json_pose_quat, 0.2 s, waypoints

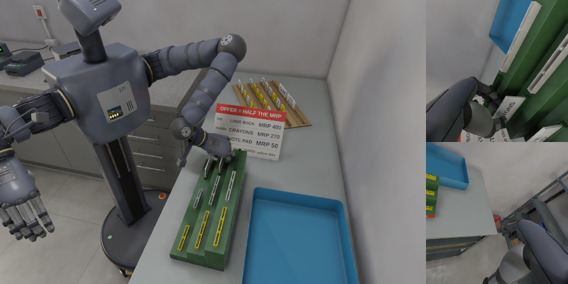R 370 -360 1154, 0 0 -100, 98 -17 0, 96, tips 15 -12 123, 21 106 124, 4 106 125, -13 107 122, -28 104 102. L 446 183 971, -17 47 -87, -91 -41 -5, 16, tips 15 -31 124, 24 -62 125, 6 -63 125, -10 -41 63, -22 -40 57. Base. Camera 884 -344 1641, -51 55 -66, 74 67 -1
{"right": {"position": [0.370, -0.360, 1.154], "rotation": [0.001, 0.766, 0.642, 0.000], "gripper": 0.096, "thumb": [0.015, -0.012, 0.123], "index": [0.021, 0.106, 0.124], "middle": [0.004, 0.106, 0.125], "ring": [-0.013, 0.107, 0.122], "little": [-0.028, 0.104, 0.102]}, "left": {"position": [0.446, 0.183, 0.971], "rotation": [0.159, -0.814, 0.520, 0.205], "gripper": 0.016, "thumb": [0.015, -0.031, 0.124], "index": [0.024, -0.062, 0.125], "middle": [0.006, -0.063, 0.125], "ring": [-0.010, -0.041, 0.063], "little": [-0.022, -0.040, 0.057]}, "base": [0.000, 0.000, 0.000]}

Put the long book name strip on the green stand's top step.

{"right": {"position": [0.369, -0.360, 1.155]}, "left": {"position": [0.446, 0.186, 1.014], "rotation": [0.154, -0.818, 0.518, 0.198], "index": [0.024, -0.064, 0.125], "middle": [0.006, -0.062, 0.125], "ring": [-0.010, -0.040, 0.065], "little": [-0.022, -0.040, 0.058]}, "base": [0.000, 0.000, 0.001]}
